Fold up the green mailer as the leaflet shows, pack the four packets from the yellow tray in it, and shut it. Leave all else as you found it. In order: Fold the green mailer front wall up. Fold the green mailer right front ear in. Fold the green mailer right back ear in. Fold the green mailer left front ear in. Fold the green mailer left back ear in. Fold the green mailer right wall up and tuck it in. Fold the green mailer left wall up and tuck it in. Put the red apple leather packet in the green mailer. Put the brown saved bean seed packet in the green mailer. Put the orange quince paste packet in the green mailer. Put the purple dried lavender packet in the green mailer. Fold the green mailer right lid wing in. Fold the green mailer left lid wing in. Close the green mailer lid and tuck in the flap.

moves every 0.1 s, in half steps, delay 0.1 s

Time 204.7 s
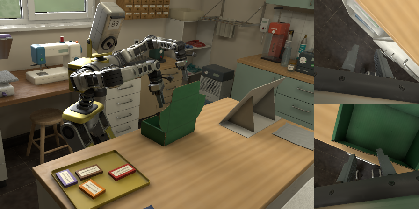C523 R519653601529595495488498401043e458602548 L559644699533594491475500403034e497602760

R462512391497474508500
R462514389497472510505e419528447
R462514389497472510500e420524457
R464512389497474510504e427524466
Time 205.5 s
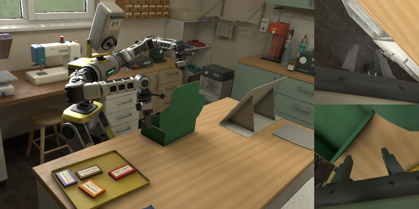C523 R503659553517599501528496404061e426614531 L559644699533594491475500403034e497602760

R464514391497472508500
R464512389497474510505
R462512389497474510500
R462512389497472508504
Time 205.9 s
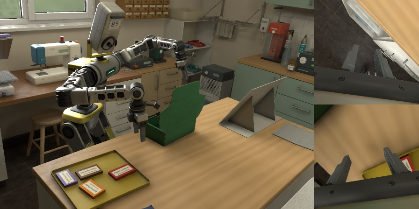C523 R496661532510599502545497411070e420617530 L559644699533594491475500403034e496602760

R464512389497472508500
R464512389495474510505
R464512391495474510500e514496501
R465512399497474508500e516492503
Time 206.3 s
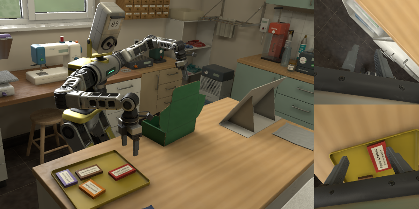C523 R487664504502600501564500423079e419619529 L559644699533594491475500403034e497602760

R478508436496484504500
hold
R502498498498498500500
hold
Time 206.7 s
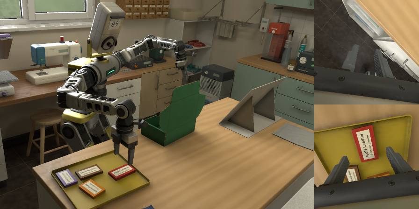C523 R484665496500600500570500428079e421618530 L559644699533594491475500403034e497602760

hold
R502500502
hold
R500520502
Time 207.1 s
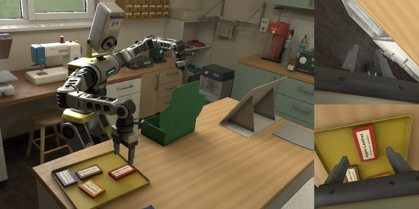C523 R484665496500600500570500428079e421618530 L559644699533594491475500403034e497602760

R496558502500504500500
R494576503
R496568502
R500546502
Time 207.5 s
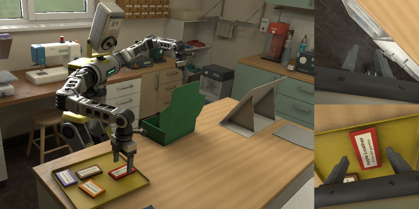C523 R483679496500600500568500427079e419622529 L559644699533594491475500403034e497602760

R500526500
R500510500500500500464
R500502500
hold
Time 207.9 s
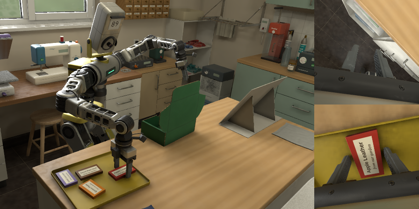C523 R483682497500600500568500427054e419623529 L559644699533594491475500403034e497602760

hold
R500482500
R500446500
R503424512
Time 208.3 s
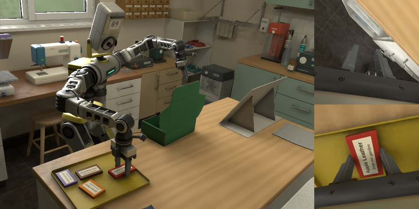C523 R483679497500600500568500427054e419622529 L559644699533594491475500403034e497602760

R505428534500498500500
R508446564
R512460591500496500500
R516470611500494500500
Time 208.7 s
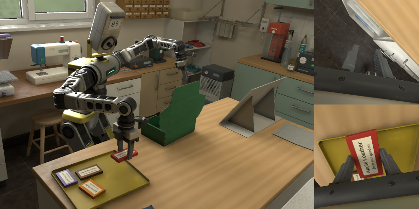C523 R485665507500600500569500428054e417619529 L559644699533594491475500403034e497602760

R519472619502494500500e500484502
R519474619502494502500e512480503
R519474619502494502500
R524478616502496500500
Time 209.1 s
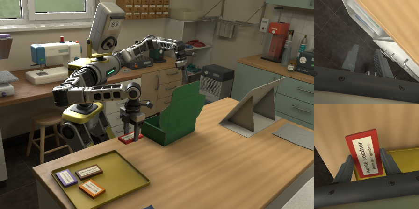C523 R488659532500600499573500431054e417617530 L559644699533594491475500403034e497602760

R536484611502496500500
R551492604
R567498594
R574502590
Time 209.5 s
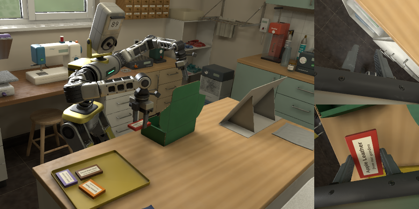C523 R499656558500600500574500433054e433612533 L559644699533594491475500403034e497602760

R578506587e594478538
R580506587
R580506587
R580506587
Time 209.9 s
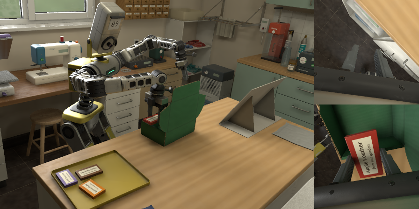C523 R517658577499600500574501433054e454608543 L559644699533594491475500403034e497602760

R580504587
R560502567
R527502532
R506500503
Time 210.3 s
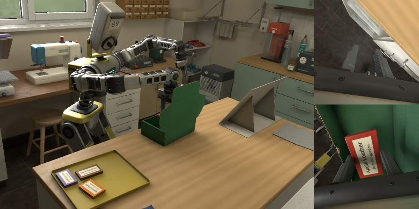C523 R529658591499600500574501433054e466608553 L560644699533594491475500403034e497602760

hold
hold
hold
hold
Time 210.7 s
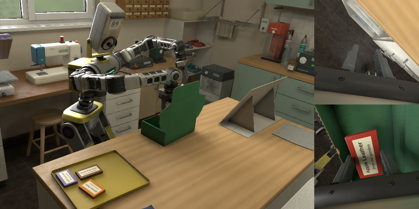C523 R529658590500600500574500433054e467608554 L559644699533594491475500403034e497602760

R500498498
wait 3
R498538500
R498578500
R500594500e506534495
